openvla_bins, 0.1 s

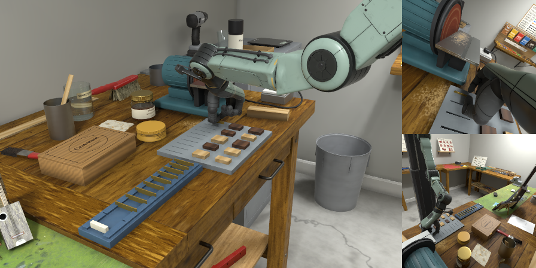R 57 -40 1163, -9 84 54, 63 -37 68, 2, tips 22 41 128, 24 72 131, 8 52 90, -13 48 80. Base. Camera 463, -2 -91 -41

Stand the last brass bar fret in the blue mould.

127 130 130 128 128 128 5 128 128 128 128 128 128 128 128 128 128 128 128 128 128 128
